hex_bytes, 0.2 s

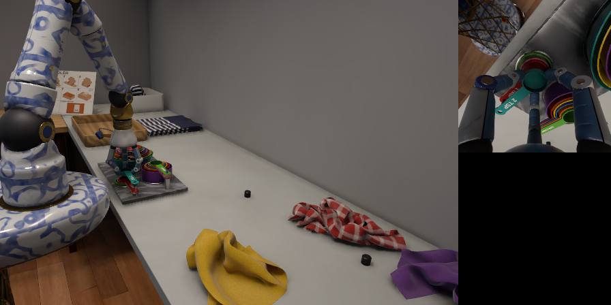R -336 435 1038, 0 100 0, 69 0 72, 37, tips 0 -25 146, 23 14 146, -24 14 146. Base. Camera 503, 1 33 95, 100 -4 0

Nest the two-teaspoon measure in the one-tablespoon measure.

8017FC8AA800800800D81800800800800800800800800800800800800
